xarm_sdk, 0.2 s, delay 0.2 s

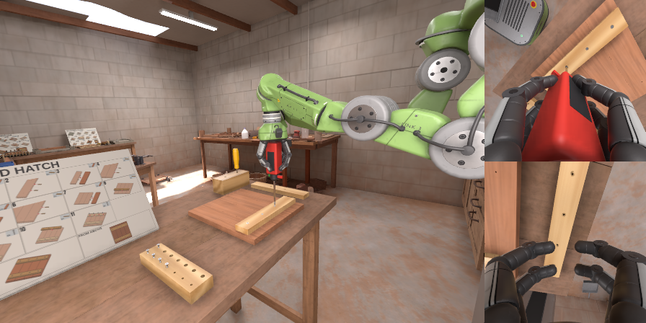R 597 -244 109, 0 0 -100, 0 -100 0, 24, tips 18 -20 130, 18 20 131, -18 20 131, -18 -20 131. L 536 8 182, -1 -3 -100, 85 53 -2, 18, tips 20 16 144, 18 -18 145, -18 -17 145, -18 18 145. Base. Camera 288 699 364, 46 -86 -21, -89 -46 -6
right.set_servo_cartesian([597.0, -244.5, 108.8, -179.9, -0.3, 0.3])
right.set_gripper_position(161)
right.move_thumb(18.4, -19.9, 130.4)
right.move_index(18.4, 19.9, 130.7)
right.move_middle(-18.4, 20.1, 131.0)
right.move_ring(-18.4, -20.0, 130.6)
left.set_servo_cartesian([535.8, 7.9, 182.3, -178.6, 1.2, 121.9])
left.set_gripper_position(122)
left.move_thumb(20.3, 16.2, 144.4)
left.move_index(18.4, -17.9, 145.1)
left.move_middle(-18.4, -16.7, 144.8)
left.move_ring(-18.4, 17.6, 144.7)
base.move(0.0, 0.0, 0.0)

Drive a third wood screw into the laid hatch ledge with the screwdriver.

right.set_servo_cartesian([598.9, -244.5, 108.0, -179.9, -0.2, 0.3])
right.set_gripper_position(163)
right.move_thumb(18.4, -19.8, 130.9)
right.move_index(18.4, 20.5, 130.8)
right.move_middle(-18.4, 20.2, 130.9)
right.move_ring(-18.4, -19.7, 130.5)
left.set_servo_cartesian([534.8, 9.0, 163.6, -178.2, 0.4, 121.7])
left.set_gripper_position(24)
left.move_thumb(17.6, -13.9, 127.2)
left.move_index(17.4, 26.2, 117.2)
left.move_middle(-19.4, 26.3, 115.9)
left.move_ring(-19.4, -24.4, 117.8)
